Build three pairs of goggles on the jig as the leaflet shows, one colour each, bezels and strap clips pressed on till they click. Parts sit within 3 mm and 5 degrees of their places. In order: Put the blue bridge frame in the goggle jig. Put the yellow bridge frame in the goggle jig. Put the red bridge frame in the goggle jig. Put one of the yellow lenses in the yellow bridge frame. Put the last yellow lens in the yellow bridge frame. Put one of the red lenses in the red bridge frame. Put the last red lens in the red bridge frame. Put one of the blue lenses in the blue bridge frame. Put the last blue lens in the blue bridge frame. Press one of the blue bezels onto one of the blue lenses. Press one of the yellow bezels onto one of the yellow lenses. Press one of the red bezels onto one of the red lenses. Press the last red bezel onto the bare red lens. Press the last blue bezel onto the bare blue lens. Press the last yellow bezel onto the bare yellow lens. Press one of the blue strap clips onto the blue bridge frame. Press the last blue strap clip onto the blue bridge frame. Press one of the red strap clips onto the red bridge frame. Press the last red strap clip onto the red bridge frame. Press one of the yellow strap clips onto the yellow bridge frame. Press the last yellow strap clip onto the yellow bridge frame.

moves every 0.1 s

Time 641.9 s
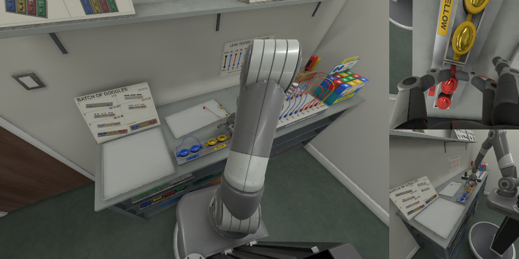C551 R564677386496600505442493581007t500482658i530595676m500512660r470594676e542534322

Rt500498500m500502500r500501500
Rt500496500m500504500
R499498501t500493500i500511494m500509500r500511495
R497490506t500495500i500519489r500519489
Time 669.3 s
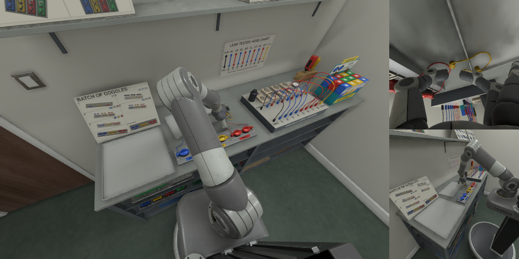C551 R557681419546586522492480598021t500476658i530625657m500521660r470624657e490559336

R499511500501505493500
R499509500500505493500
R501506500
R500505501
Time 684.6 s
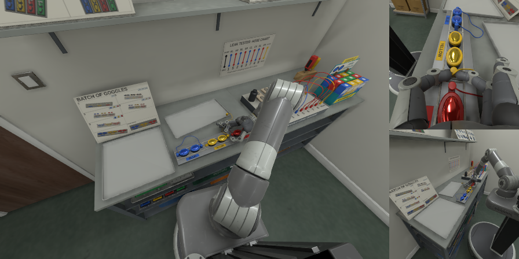C551 R557680383423555467458496591007t500483658i530603673m500513661r470606672e577571346

Ri500508494r500506496
Rt500503498i500503498
Ri500499500
Rt500501499i500502498m500497498r500505496
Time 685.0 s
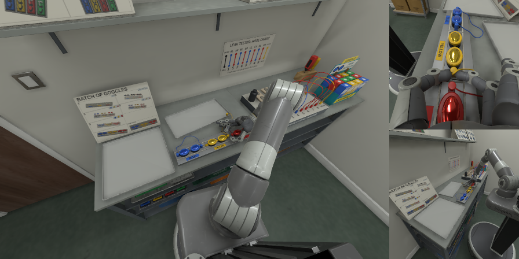C551 R557680384423555467458496591007t500483658i530610669m500513661r470611668e577571346

Rt500497499i500510493m500503498r500505496
Rt500495500i500515488m500508499r500513489
Rt500494500i500512490r500514488
Ri500505496
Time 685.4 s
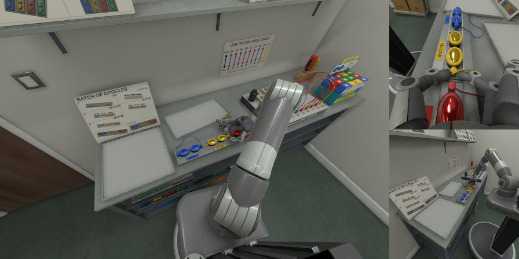C551 R557680384423555467458496591017t500479658i530620662m500519660r470617663e577571346

Rt500498500i500503497r500507494
Ri500505496r500503497
Rr500503497
Rr500504496
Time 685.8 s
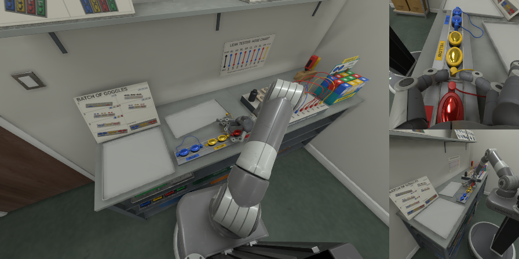C551 R557680384423555467458496591021t500477658i530624658m500521660r470619662e577571346

Rr500503497
R502497501
R505494502
R506491502r500503497
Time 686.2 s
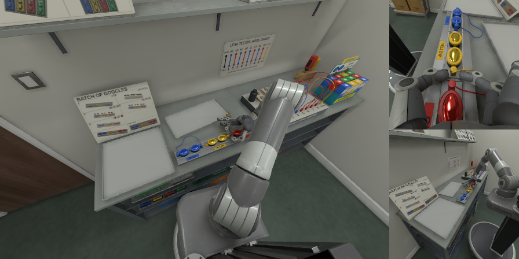C551 R559678384423555467458496591021t500477658i530625657m500521660r470618663e577571345

R505488503500501500500r500503497
R504485507500502499500r500503497
R502484511501503498500r500505496
R501489515503507495500
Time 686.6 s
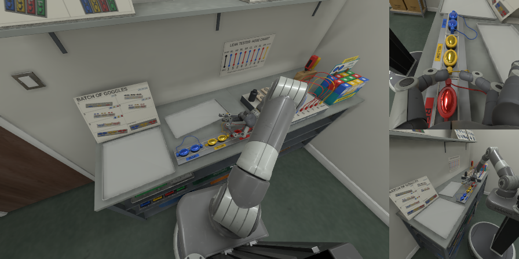C551 R560672388424558471462496592021t500477658i530625657m500521660r470617663e577568343

R502495519504512492500r500505496
R502497520504514490500r500505496e482480496
R502498521504514489500r500504496
R501498521503514489500
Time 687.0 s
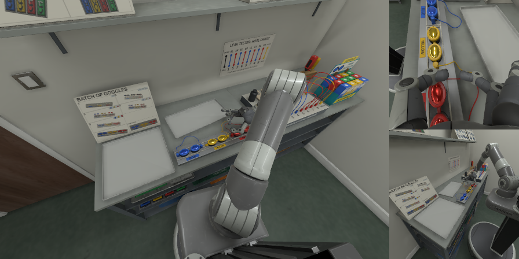C551 R561671398429570490481495598021t500477658i530625657m500521660r470621660e570560342

R502498521503515489500r500504496
R502498521503515489500
R501499521502514489500
R501499521501514489500
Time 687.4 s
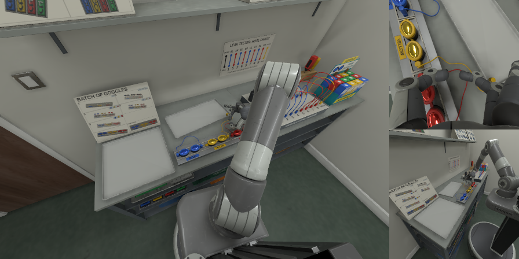C551 R562671408441581506503494600021t500477658i530625657m500521660r470621660e562553340

R502499522501515488500
R502499521500515488500
R501499522500514488500r500505496
R500500522499514488500
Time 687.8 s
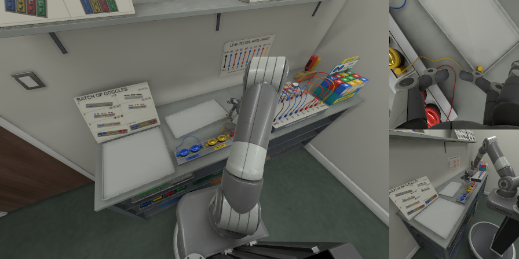C551 R563671418459589517524493597021t500477658i530625657m500521660r470623658e551549339

R500500522498514489500r500503497
R500500522498514489500
R501502523498514489500
R501503523497515489500
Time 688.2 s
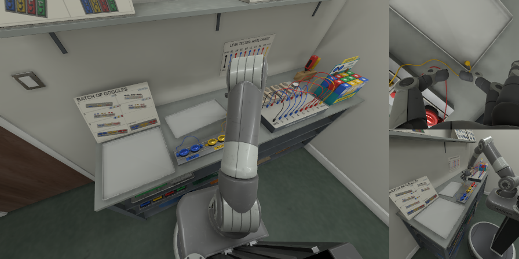C551 R564671428477595520544491590021t500477658i530625657m500521660r470625656e540550342

R500503522496515489500
R500504520495514489500
R500505518495514489500
R500506515495514490500
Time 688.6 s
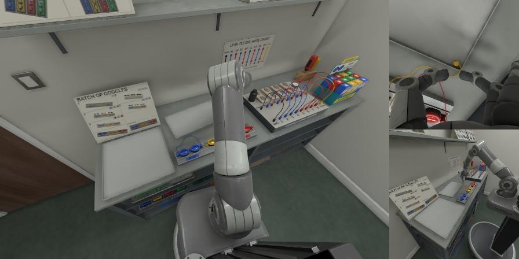C551 R565673437497599516561489578021t500477658i530625657m500521660r470625656e527557348

R499507512494514491500
R500509508495511492500
R500510505496508494500
R500506502498504497500
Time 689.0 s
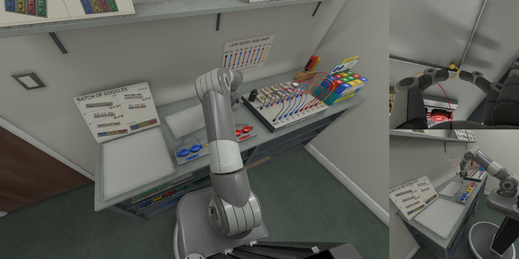C551 R565677440508599508572488568021t500477658i530625657m500521660r470625656e519567353

R500502500
R500500499
hold
R500501500500501500500
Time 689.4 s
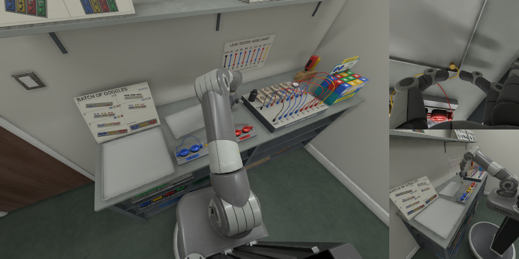C551 R565677440509599508572488568021t500477658i530625657m500521660r470625656e518567353

R500503500500504500500
R500506499500506500500
R499508499500507500500
R499509499500507500500
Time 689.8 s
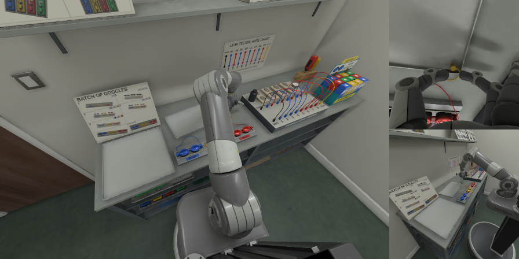C551 R564680439509599507578488561021t500477658i530625657m500521660r470625656e517569354

R500508500500504500500
R500508500
R500508500e497506502
R500507500
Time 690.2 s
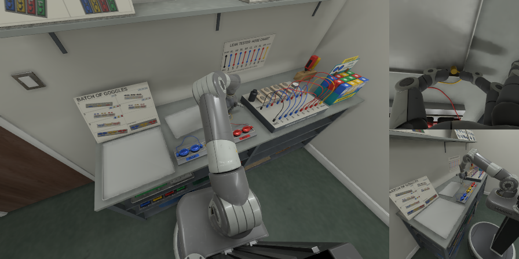C551 R564683439510599507580488559021t500477658i530625657m500521660r470625656e516572355

R500505500
R501504500
hold
hold
hold
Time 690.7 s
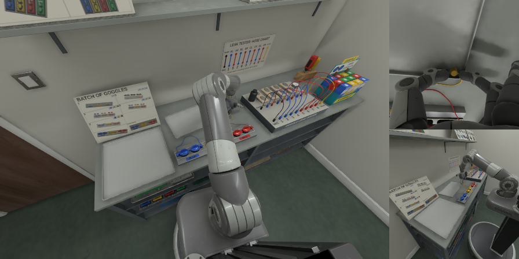C551 R565685439509599507580488559021t500477658i530625657m500521660r470625656e516573356

Rt500504500m500496500
Rt500505500m500495500
Rm500495500
Rt500504500m500495500
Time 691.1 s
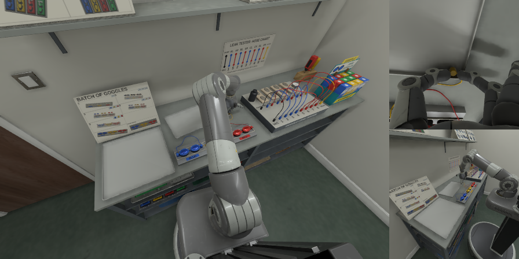C551 R565685439509599507580488559012t500481658i530625657m500516660r470625656e516573356

Rt500503500m500495500
Rt500498500m500495500
Rm500494499
Rt500501499m500498498r500499501
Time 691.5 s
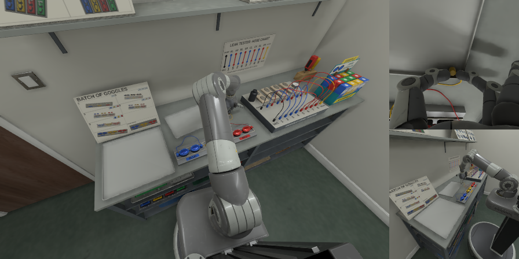C551 R565684439510599507580488559011t500479658i530625657m500513661r470625656e516573356

Rt500504498i500497502m500496497r500497503
Rt500506498i500494506m500493496r500493506
Rt500507497i500493506m500492495r500493506
R500500500i500492506r500492506
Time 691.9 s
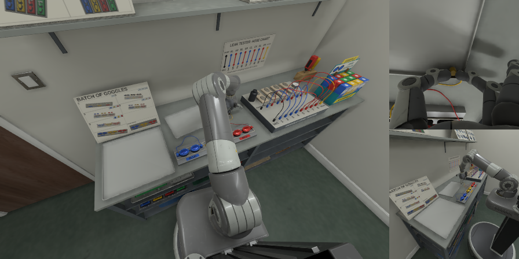C551 R565684439509599507580488559008t500481658i530619662m500513659r470619662e516573356

Ri500492506m500493497r500492506
Ri500492506r500492506
R500499500i500492505r500492505
R500497500i500492505r500492505
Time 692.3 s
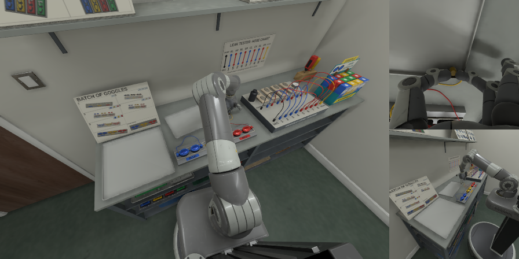C551 R565684439509599507580488559008t500482658i530608669m500513660r470609669e516573356

R500493500i500492505m500492496r500492505
R500489500t500506497i500492505r500492505
R500487500i500492504r500493504
R500486500
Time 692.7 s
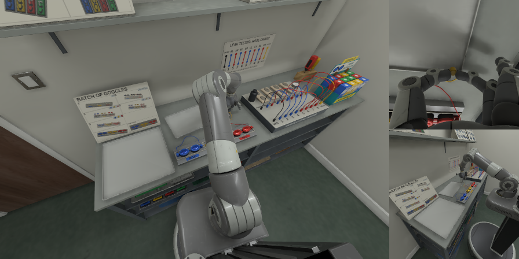C551 R565679439510599507580488559008t500482658i530599675m500513660r470600674e516571354

R500487500
R500492500i500497501r500498501
hold
hold
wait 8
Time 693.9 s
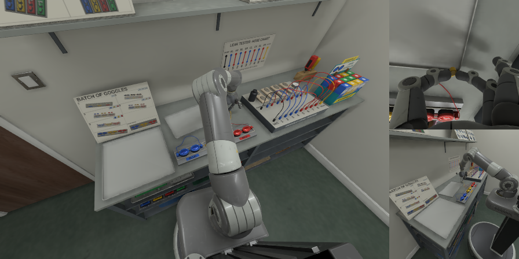C551 R565676439509599507580488559008t500482658i530595676m500513660r470598675e516569354

R497487495500497500500
R493474489500493500500
R486473476500488500500
R478480464500484500500
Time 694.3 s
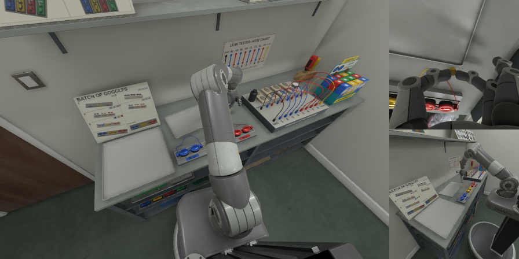C551 R561668434509599509573488568008t500482658i530595676m500513660r470598675e514559347

R474487458499482500500
R473492455499481500500
R473496455499481500500
R472498455499482500500
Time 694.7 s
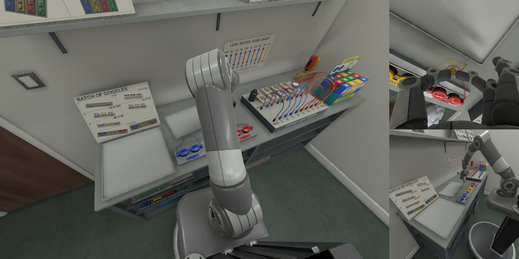C551 R549664414506599511550487586008t500482658i530595676m500513660r470598675e512542330

R472500454499482500500
R473500454499482500500e500477465
R473500455499482500500
R472501456499482500500
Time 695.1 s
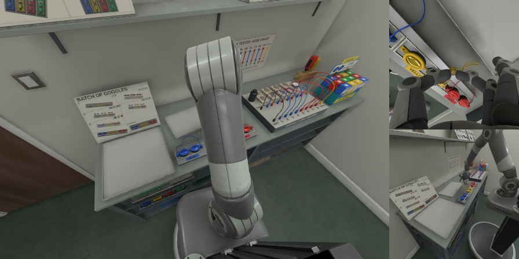C551 R537664394503599513524487596008t500482658i530595676m500513660r470598675e513531313

R472503456499482500500
R473505456498482500500
R476510460498482500500
R480514466499482500500
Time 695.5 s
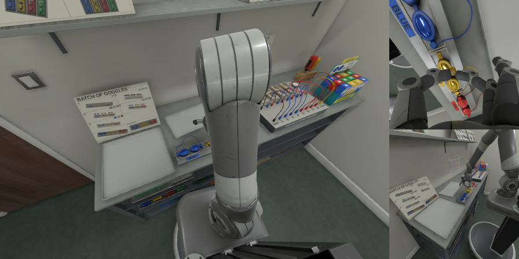C551 R525667375499599512496488599008t500482658i530595676m500513660r470598675e517524301

R486516478500486500500
R493515489499491500500
R498509496499495500500
R500503499
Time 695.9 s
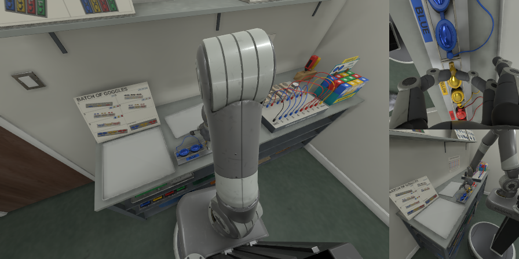C551 R521673368498599512479488597008t500482658i530595676m500513660r470598675e518525301

hold
hold
hold
hold
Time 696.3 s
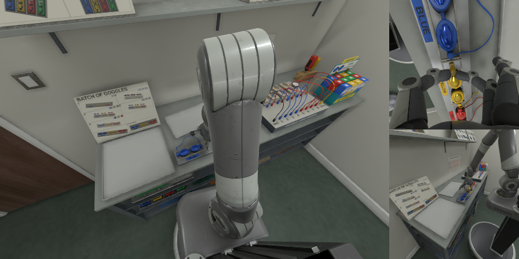C551 R521673368498599512479488597008t500482658i530595676m500513660r470598675e518525301

hold
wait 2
R500502500t500507496m500490495r500499500
R500505500t500508496m500488494
R500506500r500499500
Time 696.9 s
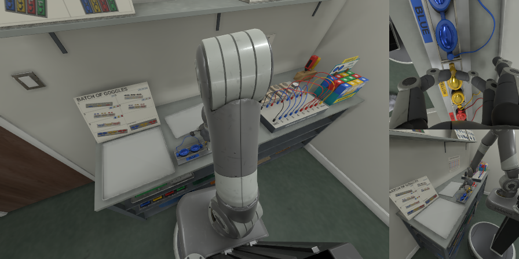C551 R521674368498599512480488597007t500482658i530595676m500513660r470597676e517525302

R500505500r500498501
R500505499
R500505499
R500504500
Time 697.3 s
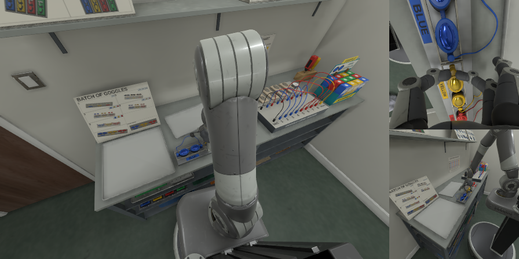C551 R521676368498599512480488597007t500482658i530595676m500513660r470595677e517526304

R500505500
R500507500
R501507500
R500508500
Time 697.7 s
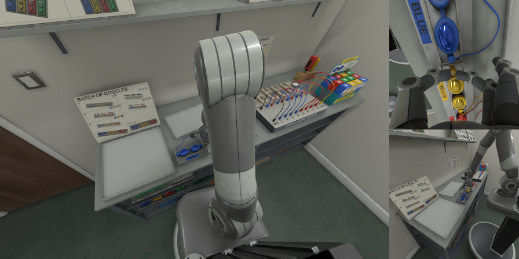C551 R521678368498599512480488597008t500482658i530595676m500513659r470595677e516527306

R500510500
hold
hold
R500503500
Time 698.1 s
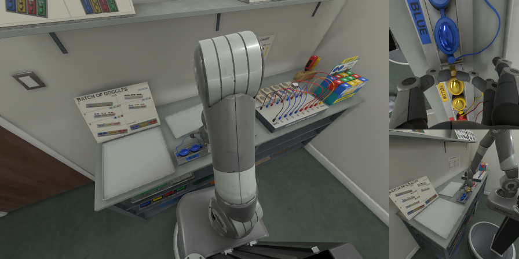C551 R521678368497599512480488597008t500482657i530595676m500513659r470595677e516527307

R500499500
R500496500
R500494500
R500495500
